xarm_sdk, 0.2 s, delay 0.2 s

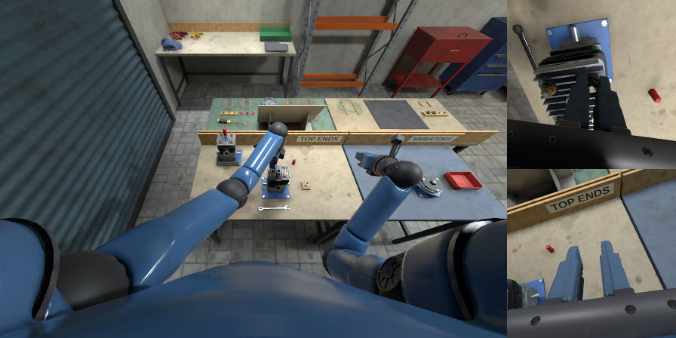R 521 -437 378, 78 -12 -62, -16 -99 0, 24. L 601 -99 209, 0 0 -100, 94 -34 0, 12. Base. Head 0 56. Camera 102 0 907, 56 0 -83, 0 -100 0
right.set_servo_cartesian([521.2, -436.5, 377.5, -179.8, -51.7, -9.2])
right.set_gripper_position(217)
left.set_servo_cartesian([601.2, -98.6, 208.7, 179.8, 0.2, 70.4])
left.set_gripper_position(108)
base.move(0.0, 0.0, 0.0)
head.move(0.0, 56.0)

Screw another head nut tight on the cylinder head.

right.set_servo_cartesian([521.1, -436.5, 377.6, -179.8, -51.7, -9.2])
left.set_servo_cartesian([601.4, -98.8, 208.3, 180.1, -0.1, 16.6])
left.set_gripper_position(2)
base.move(-0.1, -0.2, 0.0)
head.move(-0.1, 55.9)
